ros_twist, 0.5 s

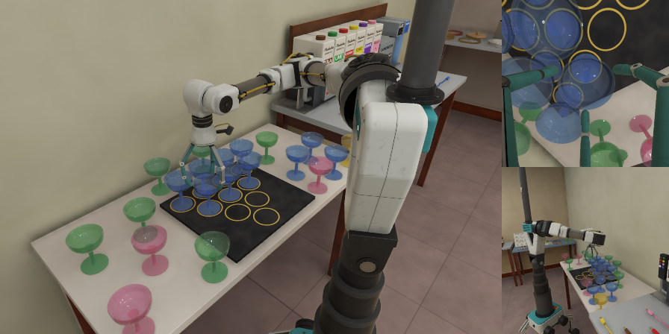R 469 -267 130, 0 0 -100, 0 100 0, 96, tips 0 -54 199, 48 27 199, -47 27 200. Base. Camera 137 582 771, 18 -82 -55, -98 -22 0

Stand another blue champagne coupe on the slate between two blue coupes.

twist: {linear: {x: -0.066, y: -0.155, z: 0.058}, angular: {x: 0.00, y: 0.00, z: 0.02}}
gripper: {position: 0.099}
thumb: {thumb_x: 0.000, thumb_y: 0.000, thumb_z: 0.000}
index: {index_x: -0.003, index_y: -0.001, index_z: 0.000}
middle: {middle_x: -0.002, middle_y: 0.002, middle_z: 0.000}
cmd_vel: {linear: {x: 0.000, y: 0.000}, angular: {z: 0.000}}
